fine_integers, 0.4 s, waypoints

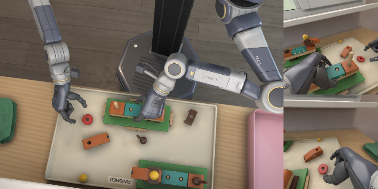R 509 -189 69, 13 55 -82, 97 -23 0, 35, tips 15 12 124, 15 81 125, 6 43 74, -10 40 66, -21 39 59. L 436 15 106, 10 -45 -89, -98 -20 -1, 31, tips 15 -15 124, 15 -77 126, 7 -45 63, -10 -43 56, -22 -42 51. Base. Camera 645 103 1053, -27 -9 -96, -33 94 0
50914,-18917,6941,-21122,-16650,-6608,3507,1484,1226,12432,1545,8122,12535,605,4344,7418,-980,4004,6614,-2105,3941,5945,43609,1522,10559,21680,-17708,5378,3116,1458,-1488,12440,1509,-7705,12555,667,-4503,6329,-1009,-4317,5600,-2218,-4196,5110,0,0,0

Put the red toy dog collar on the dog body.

50912,-18927,6919,-21118,-16647,-6610,3487,1460,1173,12431,1543,8103,12534,607,4350,7384,-986,3998,6590,-2076,3945,5952,43573,1538,10711,21611,-17603,5420,3669,1473,-1115,12434,1520,-8236,12552,667,-4379,7355,-1003,-4071,6402,-2131,-3956,5800,-30,37,2
